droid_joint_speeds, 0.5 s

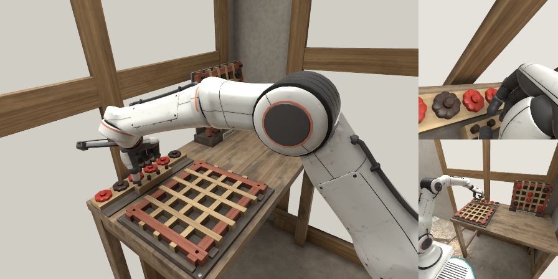R joints 0 33 75 -57 60 55, 800 -103 68, 4 -6 -100, 63 -77 7, 9, tips 24 44 155, 25 89 157, 9 61 106, -14 57 94, -31 55 84. Torso joints 342. Base. Camera 213 332 524, 50 -75 -44, -84 -53 -6

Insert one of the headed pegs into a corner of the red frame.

[0.00, 0.01, 0.00, -0.02, 0.00, 0.01, 0.93, 0.000, 0.000, 0.000, 0.000, 0.000, 0.000, 0.000, 0.000, 0.000, 0.000, 0.000, 0.000, 0.000, 0.000, 0.000, 0.000, 0.000, 0.000, 0.000]
